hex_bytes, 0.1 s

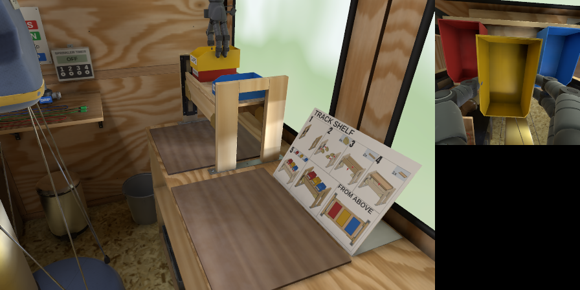R -5 242 1275, 0 100 0, 35 0 -94, 98, tips 0 -63 176, 15 58 178, -15 58 178. Base. Camera 661, 0 48 88, 100 0 0

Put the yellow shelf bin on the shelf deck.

89281E899800800800740800800800800800800800800800800800800
